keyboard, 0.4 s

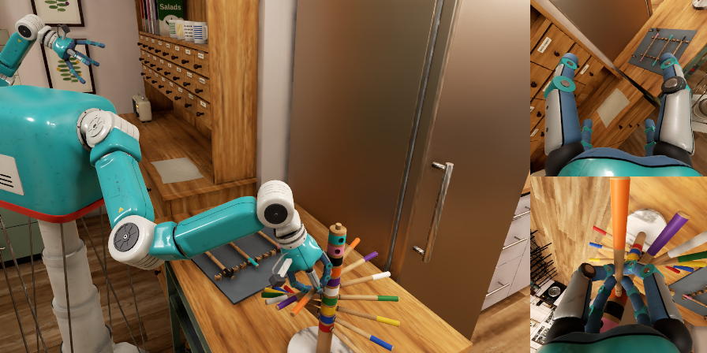R 117 509 594, 43 90 4, -21 6 98, 13, tips 0 -13 122, 14 0 123, 0 13 122, -13 0 122. L -617 173 1354, 83 55 11, 22 -14 -97, 126, tips 0 73 123, 73 0 123, 0 -73 123, -73 0 123. Base. Camera 1628, 1 41 91, 100 -2 0

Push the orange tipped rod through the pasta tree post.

R> d3 w4 x13
